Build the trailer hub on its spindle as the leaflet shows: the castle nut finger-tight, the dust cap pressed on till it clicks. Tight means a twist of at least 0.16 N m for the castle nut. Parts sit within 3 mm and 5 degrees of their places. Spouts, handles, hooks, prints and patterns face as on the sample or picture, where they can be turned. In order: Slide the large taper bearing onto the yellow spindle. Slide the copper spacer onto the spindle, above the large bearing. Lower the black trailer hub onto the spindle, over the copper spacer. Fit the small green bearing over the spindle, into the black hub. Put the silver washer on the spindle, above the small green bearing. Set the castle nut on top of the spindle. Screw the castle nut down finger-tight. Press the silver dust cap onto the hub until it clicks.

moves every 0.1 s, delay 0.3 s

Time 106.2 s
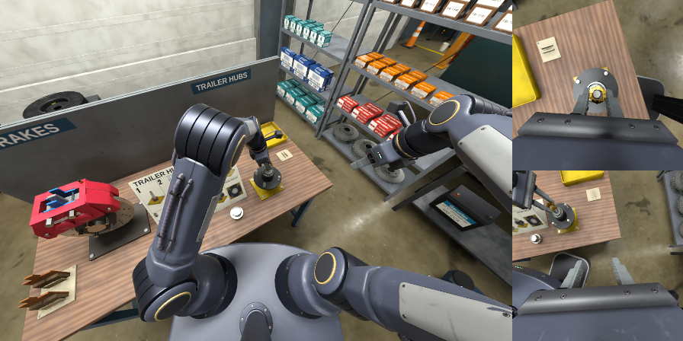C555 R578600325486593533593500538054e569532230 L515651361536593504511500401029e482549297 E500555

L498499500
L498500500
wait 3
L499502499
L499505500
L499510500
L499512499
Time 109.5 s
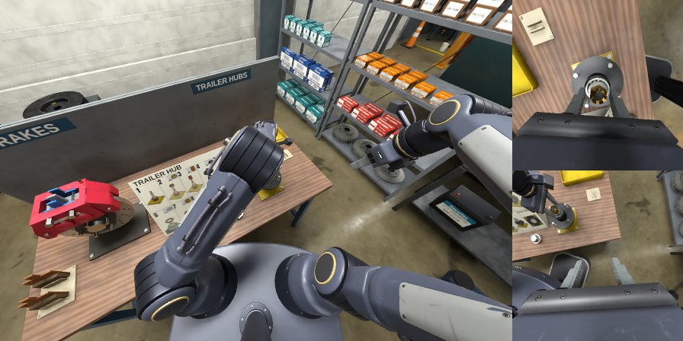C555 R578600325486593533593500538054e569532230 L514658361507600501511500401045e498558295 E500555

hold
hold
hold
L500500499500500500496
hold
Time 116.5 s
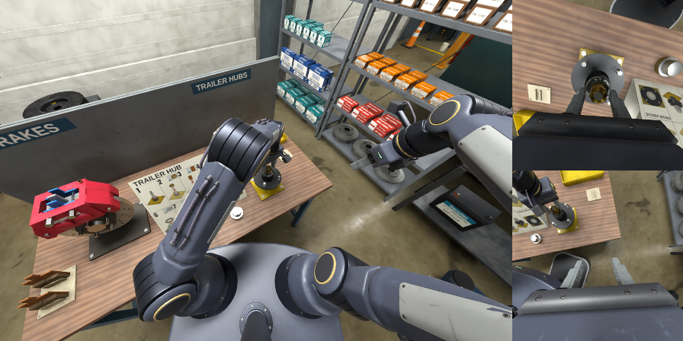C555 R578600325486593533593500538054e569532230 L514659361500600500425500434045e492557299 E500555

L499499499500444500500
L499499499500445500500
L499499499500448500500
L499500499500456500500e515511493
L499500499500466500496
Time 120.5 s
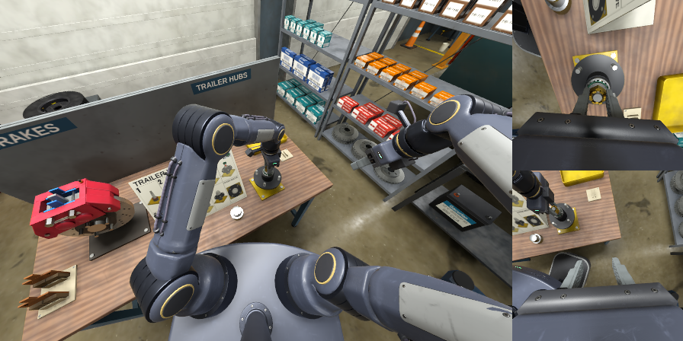C555 R578600325486593533593500538054e569532231 L513659361499600500480500598029e475556309 E500555

L501500500499557500500
L500500500499556500500
L500500500500555500500
L500500499500555500500
L500500499499556500500
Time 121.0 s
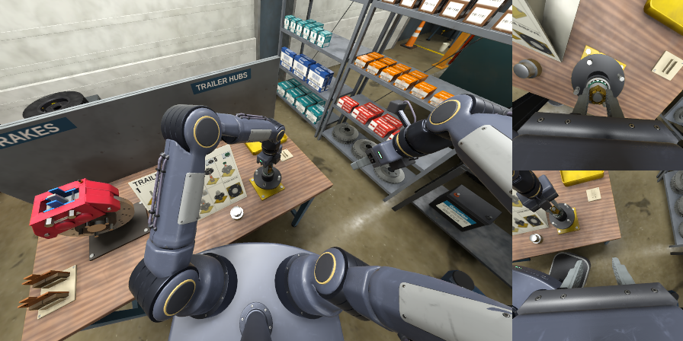C555 R578600325486593533593500538054e569532231 L513659361499600500573500568029e468558314 E500555

L500500499499556500500
L500500499500552500500
L499500499500543500500
L499500499500533500516
L499500499500524500500
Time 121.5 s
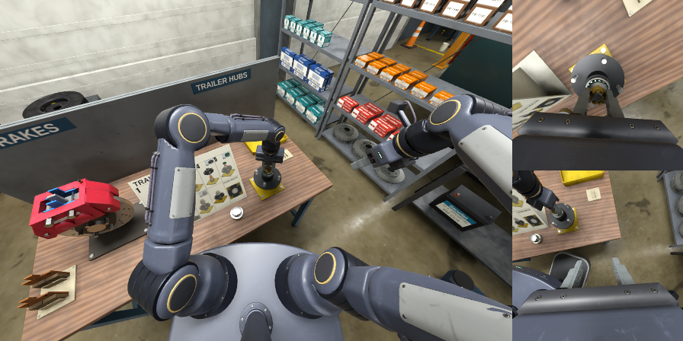C555 R578600325486593533593500538054e569532230 L514659361500600500597500475029e460562319 E500555

L499500499499515500500
hold
L499499499500494500500
L499499499501480500500
L499499499500466500500e510492494
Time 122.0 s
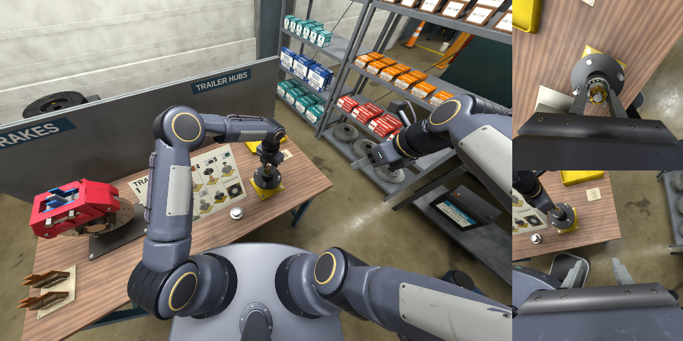C555 R578600325486593533593500538054e569532230 L514659361500600500575500434044e456565321 E500555

L500499499500454500500
L500499499501446500500
L499499499500445500500
L499499499500444500500
L499499499500444500500
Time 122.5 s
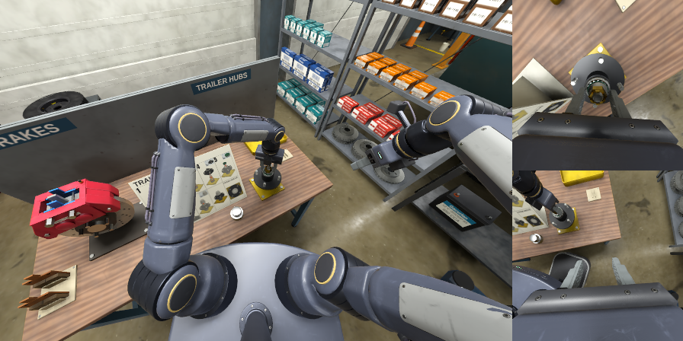C555 R578600325486593533593500538054e569532230 L514659361500600500598500482045e460562319 E500555

L500499499500445500500
L500499499501445500500
L499500499501445500500
L498499499500444500500
L499499499500444500500
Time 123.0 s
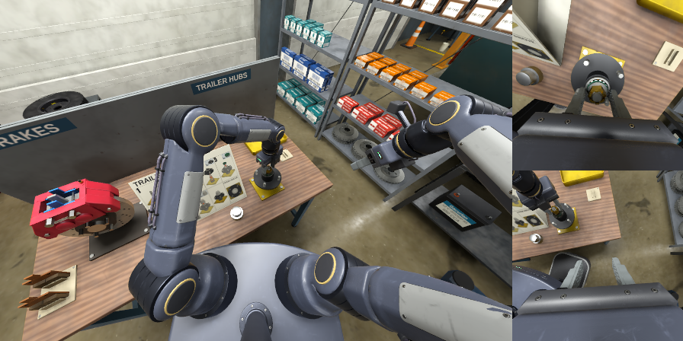C555 R578600325486593533593500538054e569532230 L514659361500600500567500574045e466559315 E500555

L500499499500444500500e519497489
L499500499500445500500
L499499499500444500500
L499499499500444500500
L499499499500444500500
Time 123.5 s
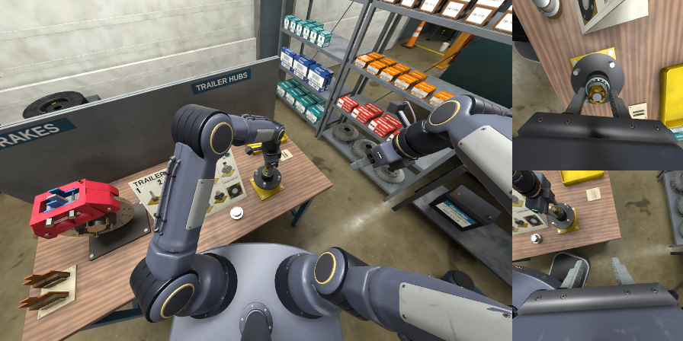C555 R578600325486593533593500538054e569532230 L514659361500600500473500596045e474556310 E500555

L499499499500444500500
L499500499500444500500
L499500499500445500500
L499499499500445500500e520504489
L499499499500444500500
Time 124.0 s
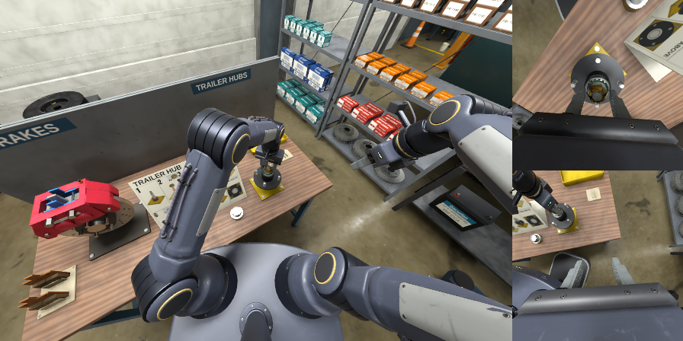C555 R578600325486593533593500538054e569532230 L513659361500600500404500527045e483555305 E500555

L500499499500445500500
L499499499501444500500
L499500499501444500500
L499500499500444500500
L499500499500445500500
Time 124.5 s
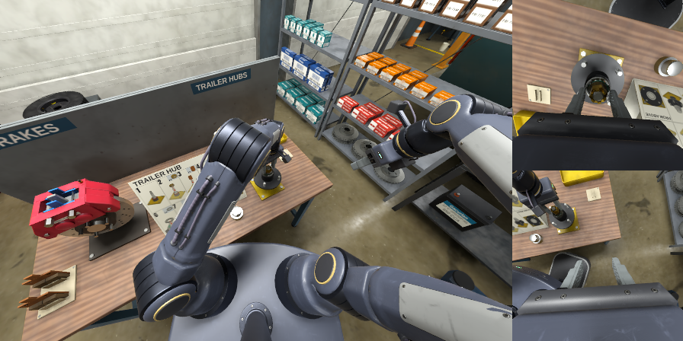C555 R578600325486593533593500538054e569532230 L514659361500600500425500434045e492557299 E500555

L499499500500444500500
L499499499500444500500e519511491
L499499499500448500500
L499499499500456500500
L499500499500467500496
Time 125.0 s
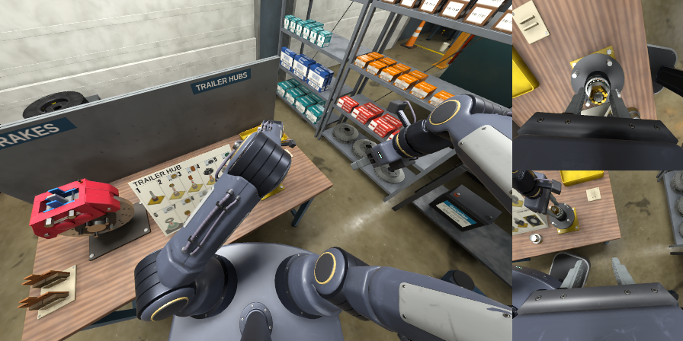C555 R578600325486593533593500538054e569532230 L513659361500600500517500401045e501561295 E500555

L499499499500476500500
L499499499500485500500
hold
L499500499501499500496
hold
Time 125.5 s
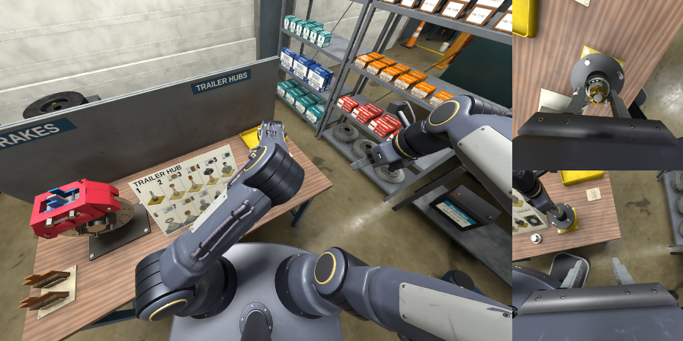C555 R578600325486593533593500538054e569532230 L513659361500600500573500432042e507565292 E500555

L499499499500500500496
hold
L499499499500500500496
hold
L499499500500500500496
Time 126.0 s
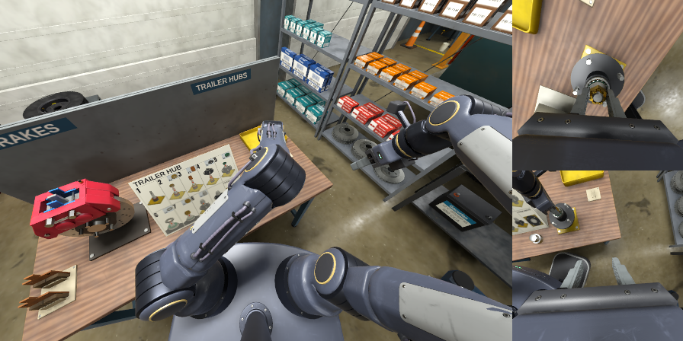C555 R578600325486593533593500538054e569532230 L513659361500600500575500434033e508566291 E500555

hold
L499499500500500500496
hold
L499499500501508500500
L499499500501520500500
L499500500500534500500
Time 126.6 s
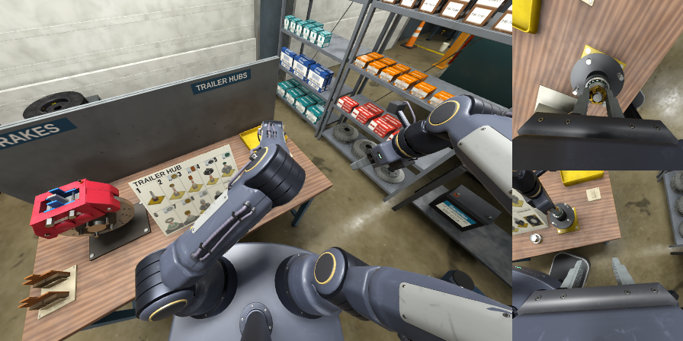C555 R578600325486593533593500538054e569532231 L513659361500600500575500434029e507566292 E500555

L499500500500546500500
L499500500500553499500e486492507
L498500500500556499500
L498500500500556500500
L498500500500557500500
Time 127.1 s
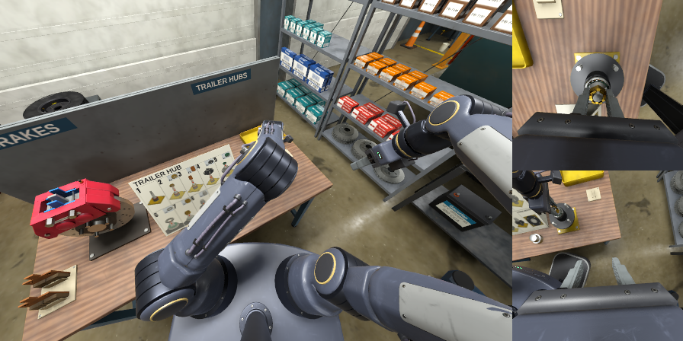C555 R578600325486593533593500538054e569532231 L514659361500600500529500404029e504563294 E500555

L498500500500555499500
L499500501500557500500
L499500501500556500500
L499500501500557499500
L499500501500556500500e484497510
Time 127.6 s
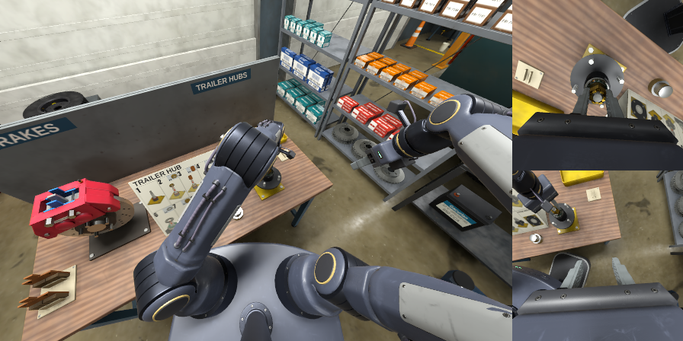C555 R578600325486593533593500538054e569532231 L513659361500600500435500424029e495558298 E500555

L499500501500557500500
L499500501500556499500
L499500501500555500500
L499500501500557500500
L500500501500556499500e485501510
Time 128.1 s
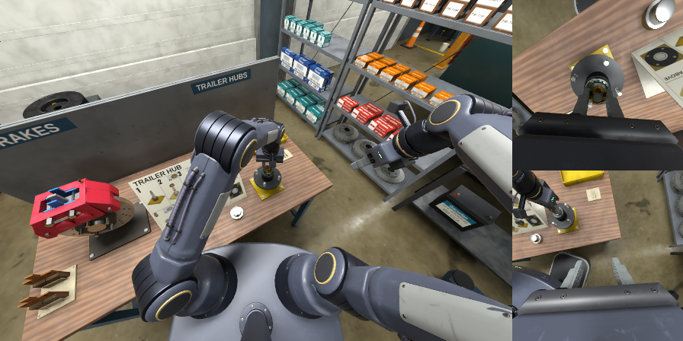C555 R578600325486593533593500538054e569532231 L513659361500600500401500515029e486556303 E500555

L500500501500556500500
L500500501500556500500
L500500501500557499500
L500500501500557500500
L500500500500557500500
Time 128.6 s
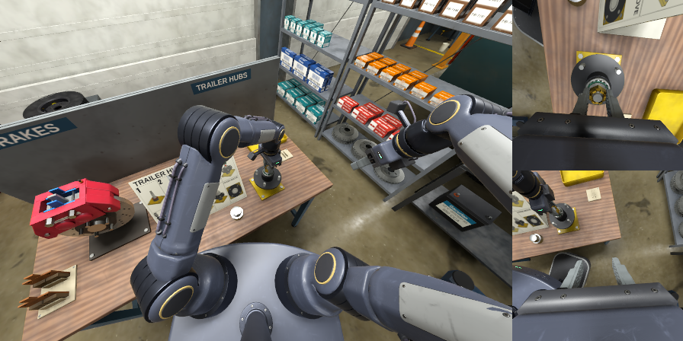C555 R578600325486593533593500538054e569532231 L513659361499600500460500592029e478556308 E500555

L500500500499556500500
L500500500499556500500
L500499500500556500500
L500499500500556499500
L500499500500557500500
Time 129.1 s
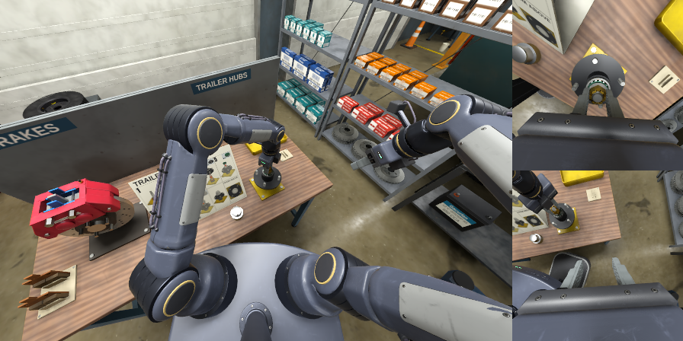C555 R578600325486593533593500538054e569532231 L513659361499600500557500582029e469557313 E500555

L500499500500556500500
L500499500500557500500e489508508
L499499500500552500500
L499499500500543500500
L499499500500534500516
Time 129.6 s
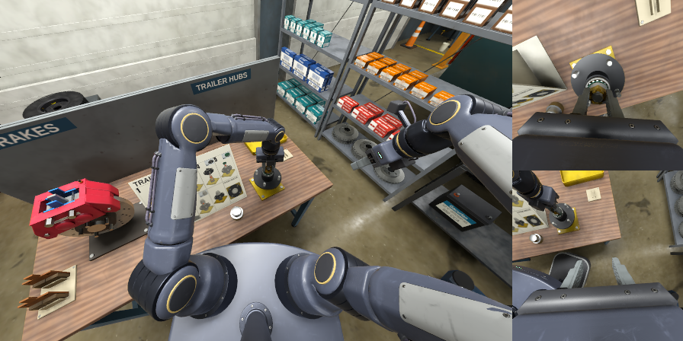C555 R578600325486593533593500538054e569532230 L514659361500600500600500495029e461561318 E500555

L499499500500524500500
L499499500500515500500
L499499500500507500500
L499499500500495500500
L499499500500480500500
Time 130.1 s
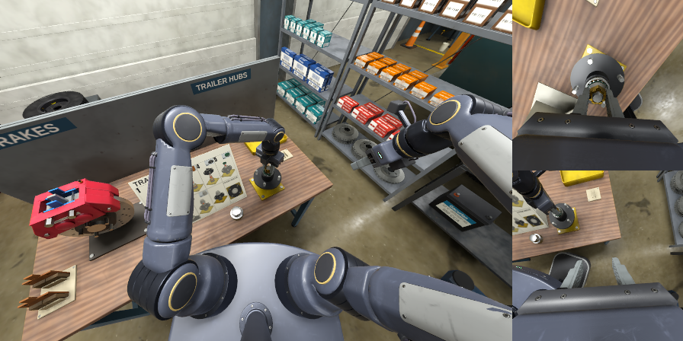C555 R578600325486593533593500538054e569532230 L514659361500600500577500436029e457564321 E500555

L499499500500466500500
L499499500500454500500
L499500499500447500500
L499499498500444500500
L499499498500444500500
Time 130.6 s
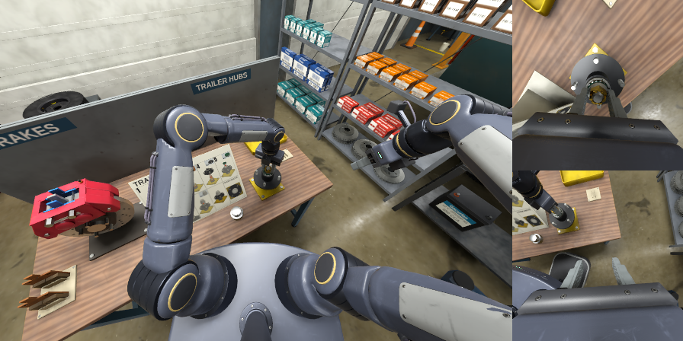C555 R578600325486593533593500538054e569532230 L514659362500600500593500463043e458563320 E500555

L499499498500445500500
L500500499500444500500e517493490
L500499499500444500500
L499499499500445500500
L499499499500444500500
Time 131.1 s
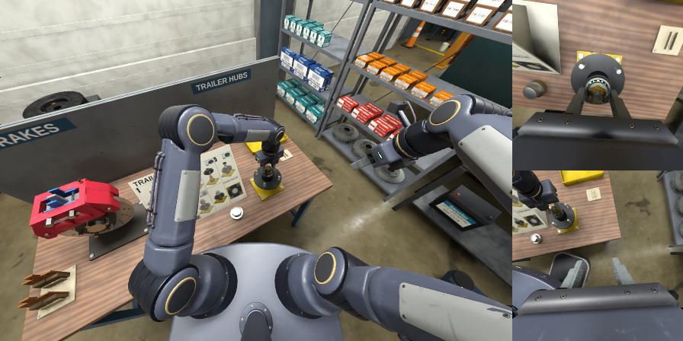C555 R578600325486593533593500538054e569532230 L513659361500600500580500559045e464559316 E500555

L499500499500445500500
L499500499500444500500
L499499499500445500500
L499499499500444500500
L499499499500445500500e520499489
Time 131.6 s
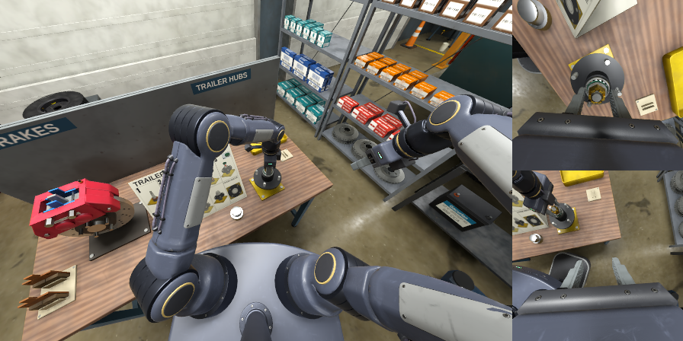C555 R578600325486593533593500538054e569532230 L514659361500600500493500600045e473557311 E500555

L499499499500445500500
L500499499500445500500
L499500499500445500500
L499500499500445500500
L499499499500445500500
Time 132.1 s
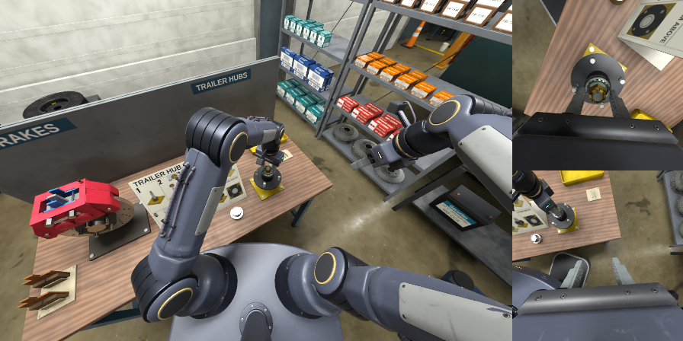C555 R578600325486593533593500538054e569532230 L513659361500600500411500546045e482556305 E500555

L499499499500445500500
L499499499500445500500
L499499499500445500500
L499500499500446500500e520508489
L499499499500445500500
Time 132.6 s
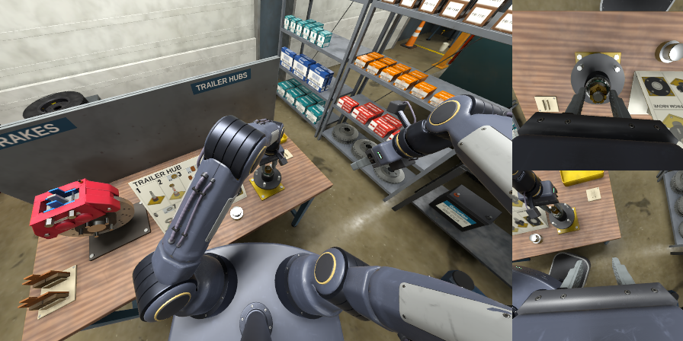C555 R578600325486593533593500538054e569532230 L513659361500600500414500449045e490557301 E500555

L499499499500445500500
L499499500500444500500
L499500499500444500500
L499500499500449500500
L499499499500458500500
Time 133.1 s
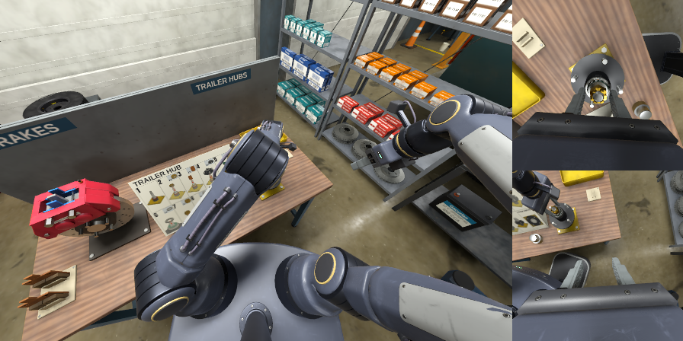C555 R578600325486593533593500538054e569532230 L513659361500600500497500400045e500560295 E500555

L499499499500468501496
L499499499501476501500
L499500499500485500500
hold
L499499499500498500496
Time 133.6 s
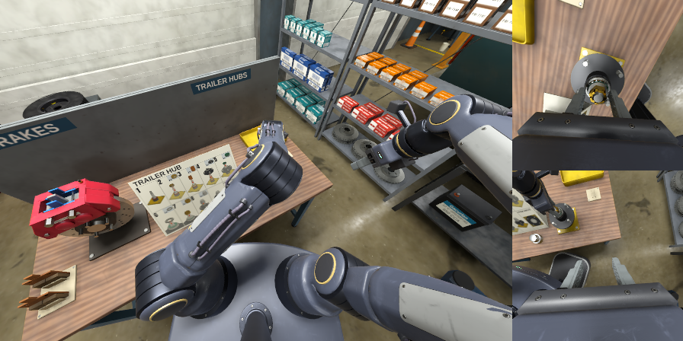C555 R578600325486593533593500538054e569532230 L514659361500600500568500427045e506565292 E500555

hold
L499499499500500500496
hold
L499499499500500500496
hold
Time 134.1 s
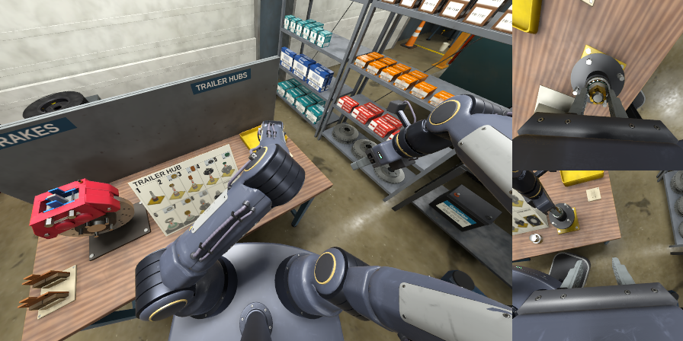C555 R578600325486593533593500538054e569532230 L513659361500600500575500434033e507565291 E500555

L499499500501500500496
hold
L499499500501500500496
hold
L499499500500508500500
L499500500500520500500e497498502
L499500500501534500500
L499500500500546499500
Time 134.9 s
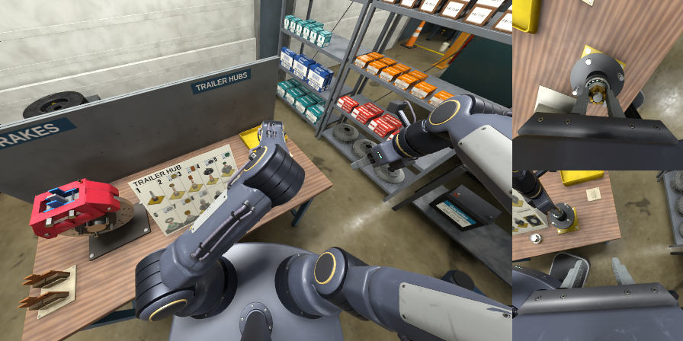C555 R578600325486593533593500538054e569532230 L513659361500600500575500434031e507565292 E500555

L499500500500554499500
L499500500501556500500
L499500500500556500500
L499500500500556500500e485493509
L499500500500557499500
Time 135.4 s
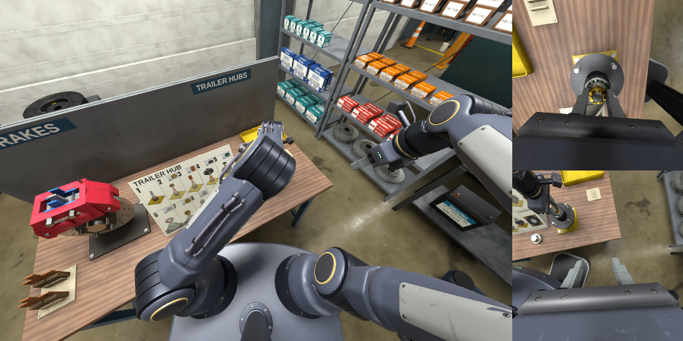C555 R578600325486593533593500538054e569532231 L514659361500600500519500402031e502562294 E500555

L499500501500556499500
L499500501500556499500
L499500501501557499500
L499500501501557499500e484497509
L499500501500557500500
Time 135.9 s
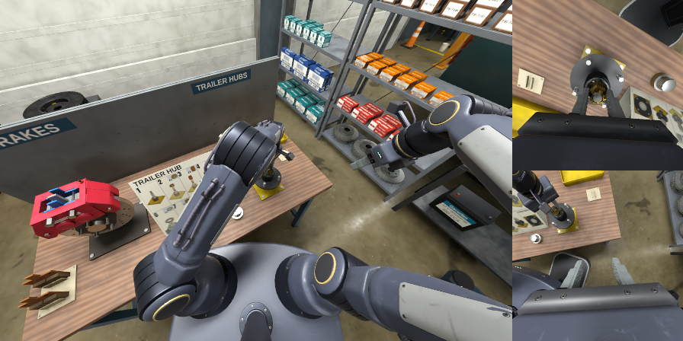C555 R578600325486593533593500538054e569532231 L514660361500600499428499431031e494558299 E500555

L499500500500556500506
L499500500500557499506
L499500499500556499506
L499500499500555500500
L498500499500556500500
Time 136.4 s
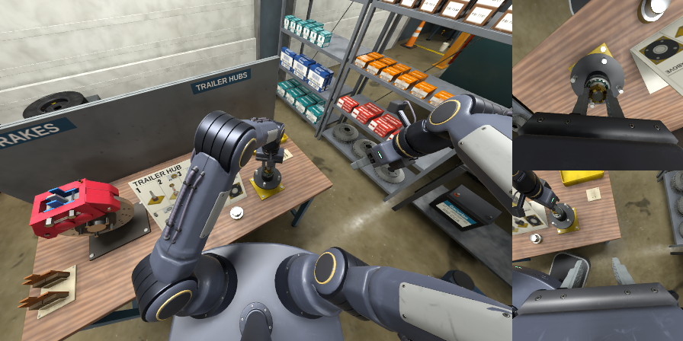C555 R578600325486593533593500538054e569532231 L513659362500600499403500525029e485556304 E500555

L498500499500556500506
L498500500500556500500
L498500500500555500500e486503509
L498500500500556500500
L498500501500556500500
